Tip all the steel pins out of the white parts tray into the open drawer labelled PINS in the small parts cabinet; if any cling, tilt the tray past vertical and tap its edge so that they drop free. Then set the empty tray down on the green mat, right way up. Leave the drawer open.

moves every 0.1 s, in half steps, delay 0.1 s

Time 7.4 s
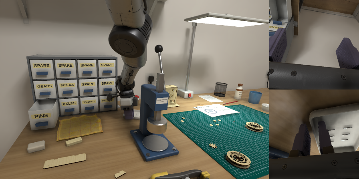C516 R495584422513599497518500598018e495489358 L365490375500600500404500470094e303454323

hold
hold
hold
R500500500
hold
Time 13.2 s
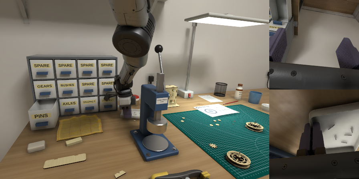C516 R492583422514599499503500600002e498489357 L365490375500600500404500470094e303454323

R477502494500466500500
R476502492500470500500
R477502494500476500500
R481504494500480500500
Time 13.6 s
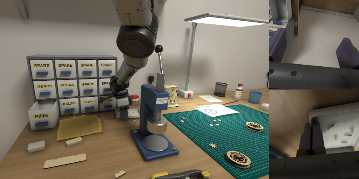C516 R487583420513599502482500598002e499489356 L365490375500600500404500470094e303454323

R487504498500488500500
hold
hold
hold
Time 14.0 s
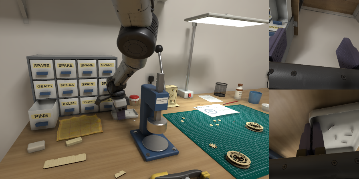C516 R484584420513599503473500596002e499490356 L365490375500600500404500470094e303454323

R500500500500500500513
hold
hold
hold
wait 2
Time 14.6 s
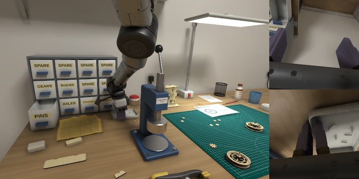C516 R484584420513599503473500596014e499490356 L365490375500600500404500470094e303454323

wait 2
R502498499 L500496500
R502486499e501488497 L500486500e500486500
R500472500e499474498 L500472500e500472500
R498470501e496468500 L500470500e500468500
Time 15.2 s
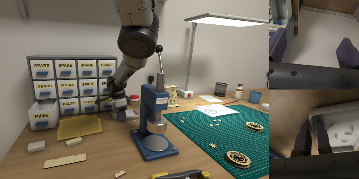C516 R485582420513599503473500596015e500487355 L365487375500600500404500470094e303451323

R498482501e497480499 L500482500e500480500
Re499494498
hold
hold
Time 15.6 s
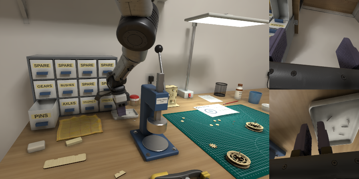C516 R484579420513599503473500596015e499485355 L365484375500600500404500470094e303448323

hold
R504500498
R518502491500498504500
R535502484498496510500
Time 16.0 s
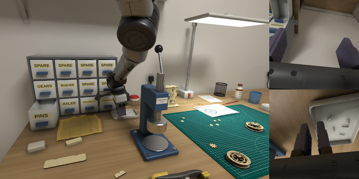C516 R485579419513599503472500596015e499485355 L365484375500600500404500470094e303448323

R550506483496494514500
R551510489494494514500
R544518497496494514500
R534524505498496510500
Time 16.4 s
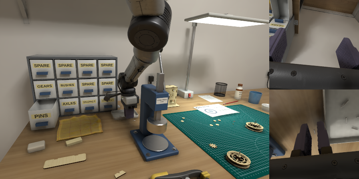C516 R496581417502600501468500595015e506485352 L365484375500600500404500470094e303448323

R519524506
R506520503
R500512500
hold
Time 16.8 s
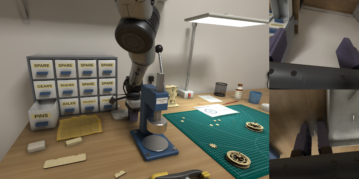C516 R498585417500600500467500595015e498486354 L365484375500600500404500470094e303448323

R501500502
hold
R500500500
hold
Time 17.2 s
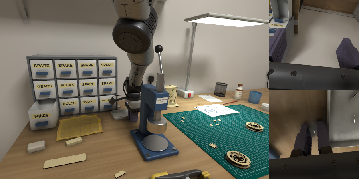C516 R498585417500600501467499595015e497486355 L365484375500600500404500470094e303448323

hold
hold
R500502500498498501500
R500504500
R496504502
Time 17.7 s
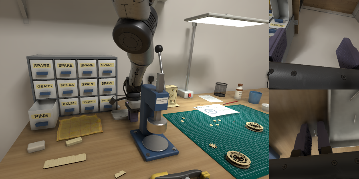C516 R499586417500600500467500594015e495486355 L365484375500600500404500470094e303448323

R498504501
hold
R500500500
hold
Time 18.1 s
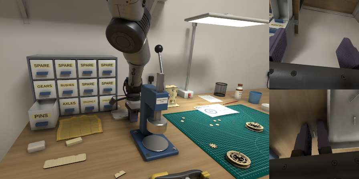C516 R498586417500600500467500594014e493486356 L365484375500600500404500470094e303448323

hold
hold
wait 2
R502500499500500500485
hold
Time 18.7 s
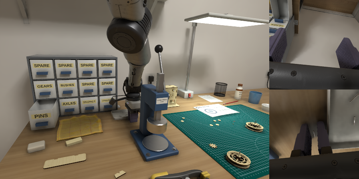C516 R498586417500600500467500594015e494486356 L365484375500600500404500470094e303448323

hold
hold
hold
hold
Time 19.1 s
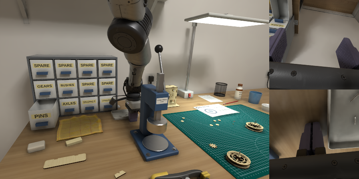C516 R498586417500600500467500594001e494486356 L365484375500600500404500470094e303448323

hold
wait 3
R498498501
R496484500
R489468501
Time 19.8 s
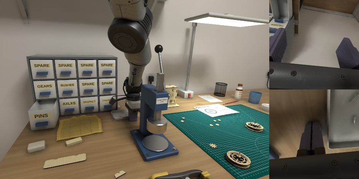C516 R498585418500600500467500594001e498486355 L365484375500600500404500470094e303448323

R473464505
R449470515
R431484523
R430494526
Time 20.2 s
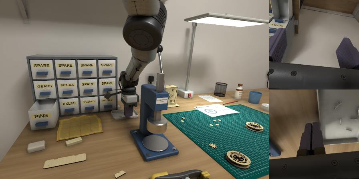C516 R491579420500600500467500594001e503484354 L365484375500600500404500470094e303448323

R441500522
R457500518
R478500509
hold
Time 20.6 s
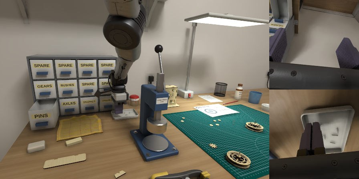C516 R480579424500600500467500594001e491484359 L365484375500600500404500470094e303448323

R502500499
hold
R500502500 L500502500
R500512500e496510500 L500510500e500510500
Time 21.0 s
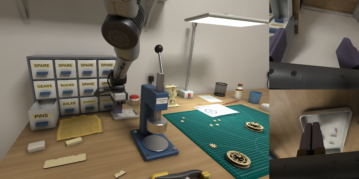C516 R479579424500600500467500594001e489484359 L365484375500600500404500470094e303448323

R500524500e498524501 L500524500e500524500
R500530500e502532499 L500530500e500532500
R500522500e503524501 L500522500e500524500
Re501510502 L500508500
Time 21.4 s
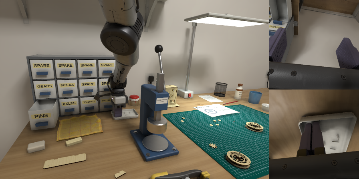C516 R479584424500600500467500594001e489489359 L365490375500600500404500470094e303453323

hold
hold
hold
hold
R500500500500500500513
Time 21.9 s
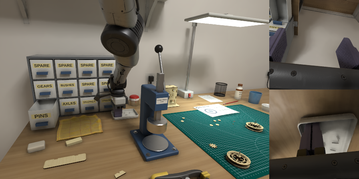C516 R479584424500600500467500594001e489489359 L365490375500600500404500471094e303453323

hold
hold
hold
hold
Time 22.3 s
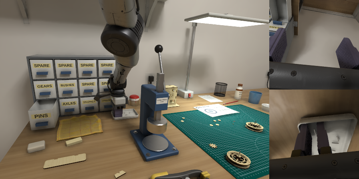C516 R479584424500600500467500594013e489489359 L365490375500600500404500470094e303453323

hold
R500496500
R500486500
R502478499499502498500
R504476495502504495500
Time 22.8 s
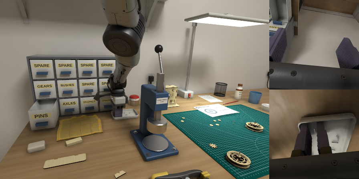C516 R479583424500600500467500594013e491489359 L365490375500600500404500470094e303453323

R508480489503506489500
R513490477505508484500
R513500473505508484500
R508510480503506489500
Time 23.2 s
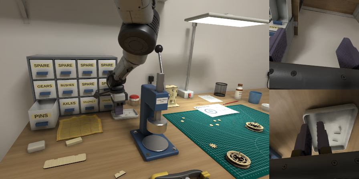C516 R481579422508600502471501596013e501487357 L365490375500600500404500470094e303453323

R504516491502504495500
R500520500
R500520500
R500518500
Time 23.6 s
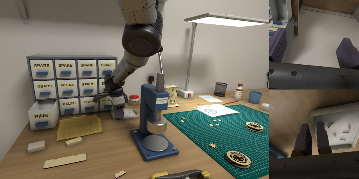C516 R482582419513599503474500596013e500489356 L365490375500600500404500470094e303453323

R500512500
hold
hold
R502500499500500500486
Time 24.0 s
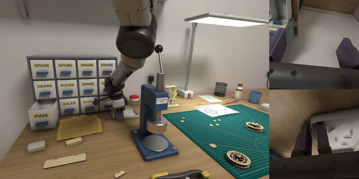C516 R482584419513599503474500596014e499490356 L365490375500600500404500470094e303453323

R500500500
hold
hold
hold
hold
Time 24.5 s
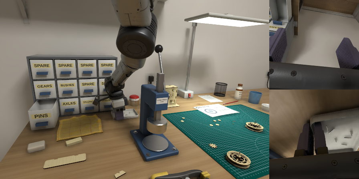C516 R482584419513599503474500596002e499490356 L365490375500600500404500470094e303453323

hold
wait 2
R502488495
R505470488
R509450486
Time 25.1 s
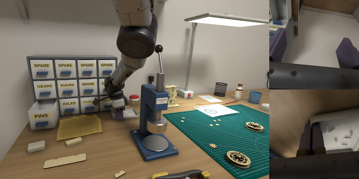C516 R482583418513599503474500596002e503489355 L365490375500600500404500470094e303453323

R505438488
R501436493500500500500
R501442497
R502464499
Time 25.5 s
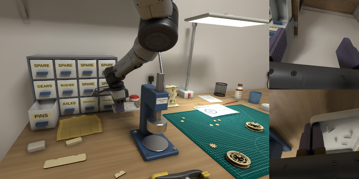C516 R483570416513599504474500596002e515483354 L365490375500600500404500470094e303453323

R500486500
hold
hold
hold
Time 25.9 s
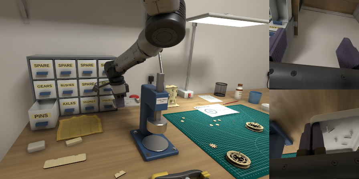C516 R483567416513599503474500596002e516482354 L365490375500600500404500470094e303453323

hold
R477496494498508501500
R451490485498516501500
R428484475497524504500
R420480468494530505500
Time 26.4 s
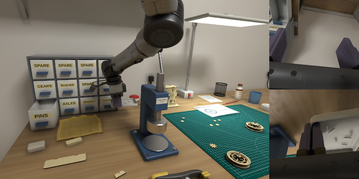C516 R476565414513599502481501598002e514483355 L365490375500600500404500470094e303453323

R412476458493534508500
R409472455492536511500
R410470453492536511500e483520493
R412468453491536514500e482522491
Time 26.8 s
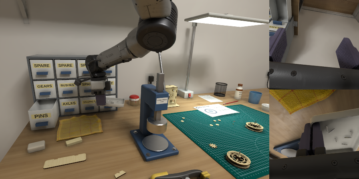C516 R458560405505600494506505600002e510486354 L365490375500600500404500470094e303454323

R415468454492536515500
R420466459492534515500
R422466464493534517500
R424466468494534519500
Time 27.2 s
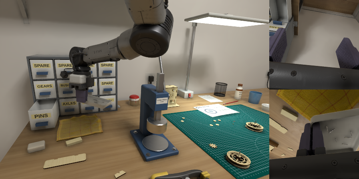C516 R442554397494599489528512595002e507489353 L365490375500600500404500470094e303454323

R427468473496534518500
R432468479496532518500
R435470484497532520500
R438470490498532522500
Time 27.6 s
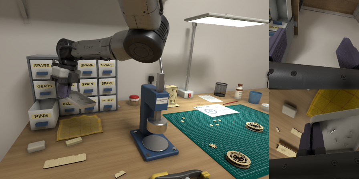C516 R426547391479597489548520585002e504492351 L365490375500600500404500470094e303454323

R442470497499532523500
R445472502501532524500
R451474505503532523500
R455474508503530523500
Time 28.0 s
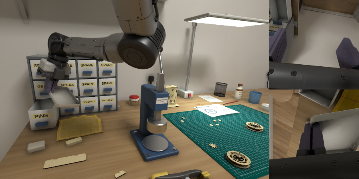C516 R414540390461592496563530572002e501496349 L365490375500600500404500470094e303454323

R457476513504528525500
R462478518506530524500
R465480519507530526500
R469480519509528525500
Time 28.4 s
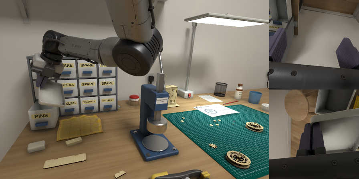C516 R404535393444582511572541556002e498501343 L365490375500600500404500470094e303454323

R475482522511528526500
R478484523511528526500e485530463
R483486523511526526500
R484488522513526525500
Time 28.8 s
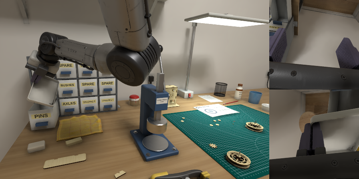C516 R399531397435571527574550546002e496505338 L365490375500600500404500470094e303454323

R489490522518526525500
R492492520518524525500
R498492517518524525500
R499494516519524524500
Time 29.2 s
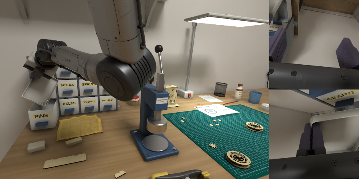C516 R396529403430552548571560538002e491513327 L365490375500600500404500470094e303454323

R501498511522522525500e456534426
R502500508524520524500e445534416
R507502505524520524500e440530416
R508504503526520523500e446522427
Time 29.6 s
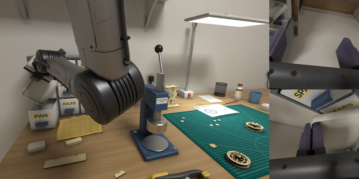C516 R397528405431534564566565537002e484518315 L365490375500600500404500470094e303453323

R511506499527520522500
R511506494527518522500
R511508492529516521500
R512510489529516521500e508500494
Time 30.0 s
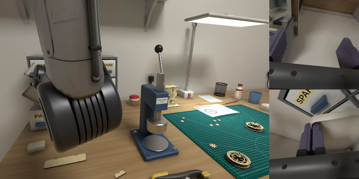C516 R399529404438506578560568542002e476521302 L365490375500600500404500470094e303454323

R512512485531514520500
R517514484532514517500e531494529
R514516479534510518500e524492537
R513518477533508519500e513492538
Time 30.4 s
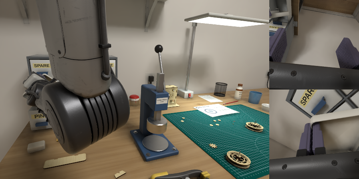C516 R402532401448479583555565551002e481520306 L365490375500600500404500470094e303454323

R512516476531506515500e503492535
R511514478527506513500e492494527
R508512480522504511500e487496523
R505510484518502509500
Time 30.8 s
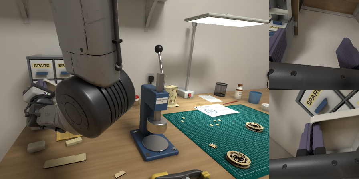C516 R404536397454459579552560561002e481519311 L365490375500600500404500470094e303453323

hold
hold
hold
R500500500
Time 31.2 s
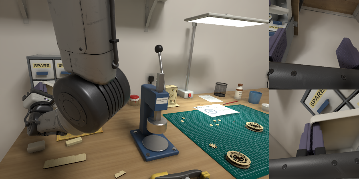C516 R405537394456451576550557565002e479519313 L365490375500600500404500470094e303454323

hold
R500498500
R505486502495496498500
R514470504486492496500
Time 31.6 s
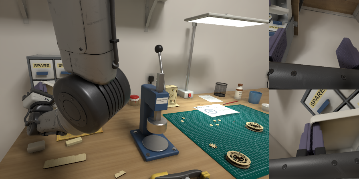C516 R405536395455452576550557565002e481519313 L365490375500600500404500470094e303454323

R524456508480488492500
R531446511477486490500
R541438517474484489500
R550432521473482487500
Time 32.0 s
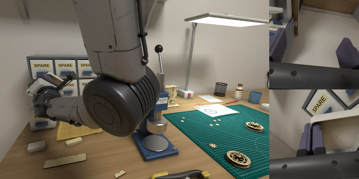C516 R410527396447466578548564560002e492518310 L365490375500600500404500471094e303454323

R560432527472480485500
R566436531471480484500
R572440534471482484500
R577444534472482481500e548478504
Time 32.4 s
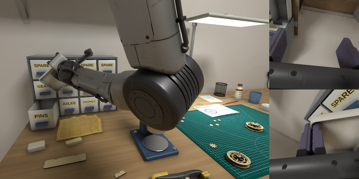C516 R425511403432492573548571551002e510513308 L365490375500600500404500471094e303454323

R583452538474482480500e569460532
R589458541474482480500
R594466541474482480500
R596472540473482478500
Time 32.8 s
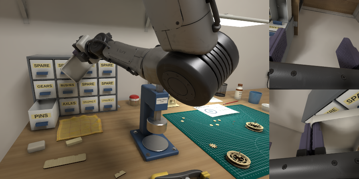C516 R444502411424516563552574544002e528501317 L365490375500600500404500470094e303454323

R599480538474482477500
R600488536476482476500
R603496532476482476500
R605502528478482475500
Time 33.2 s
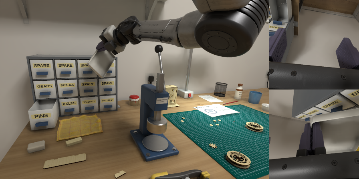C516 R465499419421540547559572538002e543482326 L365490375500600500404500470094e303454323

R608508525479482473500
R608518520479484473500
R608526516481484472500
R607534509481482472500
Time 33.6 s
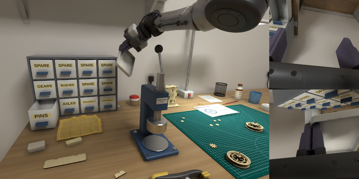C516 R488502423426560530567565536002e547472331 L365490375500600500404500470094e303454323

R607542502481482469500
R606548496483484468500
R601554490485484467500
R598560485485484467500
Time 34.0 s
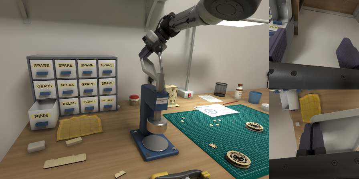C516 R508511423437576515575555537002e547467335 L365490375500600500404500470094e303454323

R595566479488484468500
R593570476489484467500
R588574470489484467500
R583576468491484466500
